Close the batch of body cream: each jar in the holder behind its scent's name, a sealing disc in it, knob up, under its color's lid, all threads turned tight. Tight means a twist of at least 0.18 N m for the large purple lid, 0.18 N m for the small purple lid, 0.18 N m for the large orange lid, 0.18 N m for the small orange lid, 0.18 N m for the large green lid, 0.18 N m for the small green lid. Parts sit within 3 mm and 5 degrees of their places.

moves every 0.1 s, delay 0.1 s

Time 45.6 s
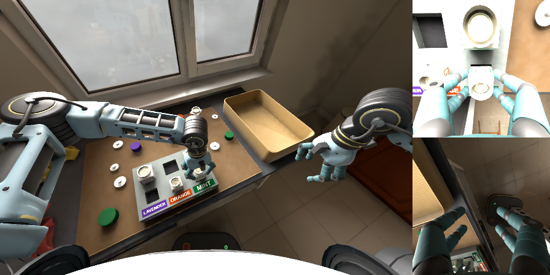C552 R584600296500600500510500400053t519465631i519534631m481534631r481466631e632555237 L497625306500600500591500541038t519526630i519472631m481473631r481527631e423552297 E500551

L499507499
L499507499
L499507499
L500507499
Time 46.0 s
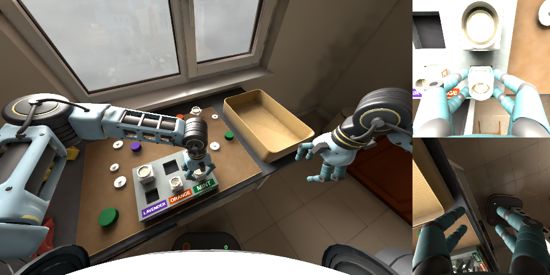C552 R584600296500600500510500400053t519465631i519534631m481534631r481466631e632555237 L497627306500600500591500541038t519526630i519472631m481473631r481527631e423554297 E500551

L500508499
L499507499
L499505499
hold
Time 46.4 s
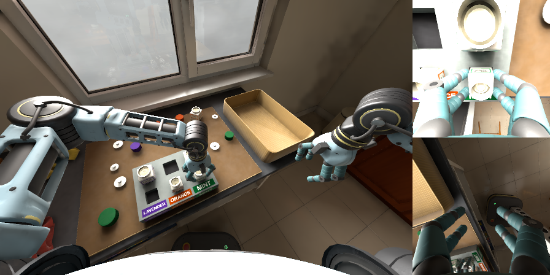C552 R584600296500600500510500400053t519465631i519534631m481534631r481466631e632555237 L497630306500600500591500541038t519526630i519472631m481473631r481527631e424555298 E500551

hold
Lt500488497i500520494m500520494r500481494
Lt500495499i500508498m500508498r500492498
L499500499t500501500i500499500m500499500r500501500
L499498499t500503500i500497500m500497500r500503500
L499490499t500505500i500495500m500495500r500505500
L499480499t500506500i500494500m500494500r500506500
L499473499i500496500
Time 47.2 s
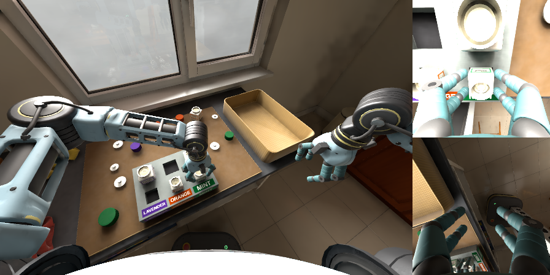C552 R584600296500600500510500400053t519465631i519534631m481534631r481466631e632555237 L497630306500600500591500541043t519529630i519470631m481470631r481530631e424555298 E500551

L499473499r500502500e498485499
L499480499m500499500
hold
hold
